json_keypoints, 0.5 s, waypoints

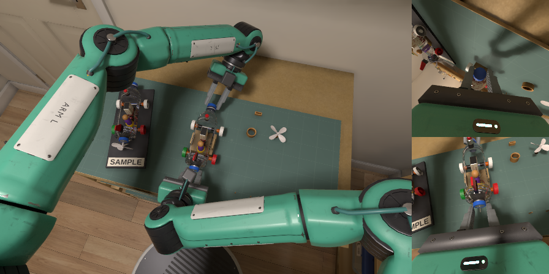R 394 187 71, 66 26 -71, 36 -93 0, 27. L 614 270 69, -72 3 -69, 33 -87 -37, 29. Base. Camera 306 61 700, 29 24 -93, 58 -82 -3
{"right": {"points": [315.0, 156.8, 156.4, 385.5, 209.5, 71.5, 402.6, 165.3, 71.4]}, "left": {"points": [699.9, 266.6, 152.5, 621.7, 248.3, 60.0, 605.6, 291.0, 78.2]}, "base": [0.0, 0.0, 0.000]}

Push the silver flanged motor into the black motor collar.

{"right": {"points": [321.3, 159.5, 155.8, 398.1, 198.9, 71.9, 405.1, 180.2, 71.9]}, "left": {"points": [695.4, 265.2, 149.8, 614.8, 250.6, 59.9, 601.9, 285.1, 74.6]}, "base": [0.1, 0.0, 0.000]}
